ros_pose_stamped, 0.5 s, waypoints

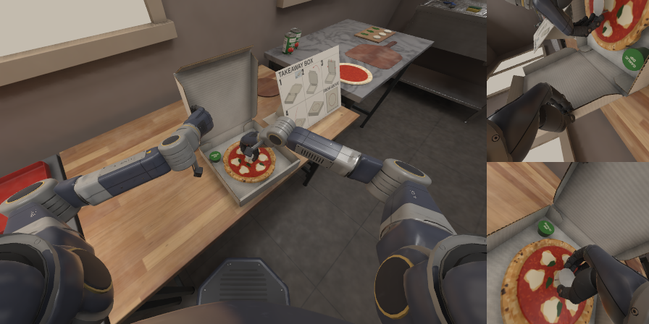R 547 -24 43, 0 0 -100, 76 65 0, 37, tips 16 20 124, 21 72 125, 3 73 126, -12 67 122, -28 69 109. L 578 175 196, 74 56 -37, -60 80 1, 0, tips 15 -39 124, 21 -52 125, 4 -51 125, -13 -51 122, -28 -50 109. Base. Head 0 54. Camera 107 0 602, 59 0 -81, 0 -100 0
right_pose: {position: {x: 0.5474, y: -0.0245, z: 0.0433}, orientation: {x: 0.416, y: 0.909, z: -0.001, w: 0.002}}
right_gripper: {position: 0.0373}
right_thumb: {thumb_x: 0.0159, thumb_y: 0.0204, thumb_z: 0.1242}
right_index: {index_x: 0.0207, index_y: 0.0720, index_z: 0.1250}
right_middle: {middle_x: 0.0031, middle_y: 0.0735, middle_z: 0.1257}
right_ring: {ring_x: -0.0121, ring_y: 0.0670, ring_z: 0.1219}
right_little: {little_x: -0.0275, little_y: 0.0692, little_z: 0.1091}
left_pose: {position: {x: 0.5776, y: 0.1754, z: 0.1964}, orientation: {x: -0.258, y: 0.787, z: 0.182, w: 0.530}}
left_gripper: {position: 0.0000}
left_thumb: {thumb_x: 0.0151, thumb_y: -0.0389, thumb_z: 0.1244}
left_index: {index_x: 0.0210, index_y: -0.0518, index_z: 0.1248}
left_middle: {middle_x: 0.0044, middle_y: -0.0512, middle_z: 0.1252}
left_ring: {ring_x: -0.0130, ring_y: -0.0511, ring_z: 0.1219}
left_little: {little_x: -0.0279, little_y: -0.0500, little_z: 0.1095}
base: {forward: 0.0000, left: 0.0000, turn_left: 0.000}
head: {pan: 0.001, tilt: 0.941}

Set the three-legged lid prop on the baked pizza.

right_pose: {position: {x: 0.5474, y: -0.0244, z: 0.0434}, orientation: {x: 0.416, y: 0.909, z: -0.001, w: 0.002}}
right_gripper: {position: 0.0505}
right_thumb: {thumb_x: 0.0158, thumb_y: 0.0129, thumb_z: 0.1243}
right_index: {index_x: 0.0207, index_y: 0.0793, index_z: 0.1251}
right_middle: {middle_x: 0.0031, middle_y: 0.0809, middle_z: 0.1258}
right_ring: {ring_x: -0.0121, ring_y: 0.0772, ring_z: 0.1219}
right_little: {little_x: -0.0274, little_y: 0.0794, little_z: 0.1091}
left_pose: {position: {x: 0.5773, y: 0.1750, z: 0.1959}, orientation: {x: -0.263, y: 0.787, z: 0.177, w: 0.529}}
left_thumb: {thumb_x: 0.0212, thumb_y: -0.0710, thumb_z: 0.1084}
left_index: {index_x: 0.0205, index_y: -0.0466, index_z: 0.1220}
left_middle: {middle_x: 0.0041, middle_y: -0.0433, middle_z: 0.1211}
left_ring: {ring_x: -0.0120, ring_y: -0.0478, ring_z: 0.1202}
left_little: {little_x: -0.0278, little_y: -0.0459, little_z: 0.1080}
base: {forward: 0.0001, left: -0.0001, turn_left: 0.000}
